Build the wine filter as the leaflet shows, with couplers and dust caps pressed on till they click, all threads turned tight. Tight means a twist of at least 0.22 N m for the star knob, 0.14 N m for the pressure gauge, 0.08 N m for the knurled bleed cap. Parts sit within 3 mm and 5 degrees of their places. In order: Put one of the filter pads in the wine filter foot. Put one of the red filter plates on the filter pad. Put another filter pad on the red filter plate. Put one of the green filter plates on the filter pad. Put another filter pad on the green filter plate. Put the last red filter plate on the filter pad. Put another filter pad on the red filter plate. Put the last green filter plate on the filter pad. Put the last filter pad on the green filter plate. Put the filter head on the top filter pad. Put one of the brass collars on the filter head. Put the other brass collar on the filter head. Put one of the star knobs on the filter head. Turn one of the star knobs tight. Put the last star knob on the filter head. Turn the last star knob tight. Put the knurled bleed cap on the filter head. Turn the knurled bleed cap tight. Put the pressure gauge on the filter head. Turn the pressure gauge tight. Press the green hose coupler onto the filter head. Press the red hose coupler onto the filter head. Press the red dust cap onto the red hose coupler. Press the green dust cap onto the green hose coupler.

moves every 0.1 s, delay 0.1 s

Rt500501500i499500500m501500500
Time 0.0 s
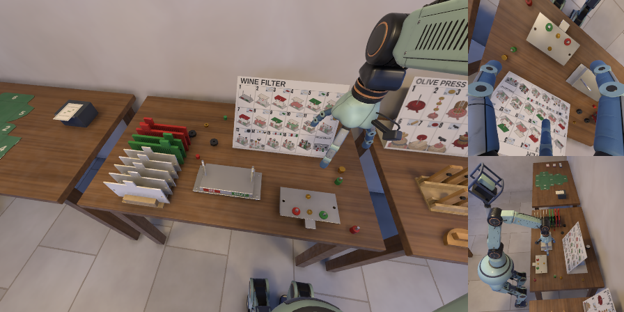C554 R568600333500600499400500508142t500418647i571541647m429541647e556510251 E505554

R500501500500504500500t500512500i490494500m510494500
R500502500500511500500
R500502500500520500500t500510499i491495499m509495499
R500503501500528500500t500507499i491495499m509495499
R500504501500535500500t500506500i490495500m510495500
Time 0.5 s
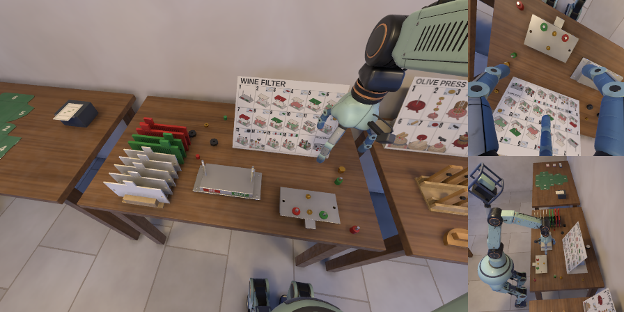C554 R568601333500600499405500530121t500431647i559534647m441534647e556510251 E505554

R500505501500542500500t500505500i490494500m510494500
R500506501500547500500t500506500i489494500m511494500
R500506501500548500500t500507500i490494500m510494500
R500505501500549500500t500508500i490494500m510494500
R500505501501549500500t500509500i490494500m510494500
